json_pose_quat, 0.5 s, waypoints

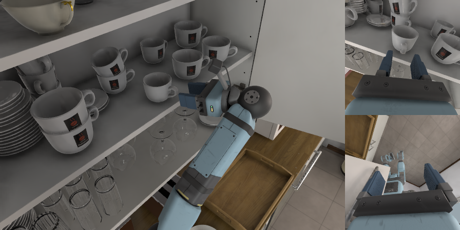R 591 -286 129, 0 0 -100, 0 -100 0, 94. L 474 549 330, 50 85 -18, 86 -51 0, 45. Camera -68 591 714, 77 1 -64, -2 -100 -4
{"right": {"position": [0.591, -0.286, 0.129], "rotation": [0.000, -1.000, 0.001, 0.000], "gripper": 0.094}, "left": {"position": [0.474, 0.549, 0.330], "rotation": [0.317, -0.665, -0.382, -0.558], "gripper": 0.045}}

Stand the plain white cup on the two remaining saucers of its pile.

{"left": {"position": [0.499, 0.586, 0.322], "rotation": [0.313, -0.674, -0.387, -0.546], "gripper": 0.034}}
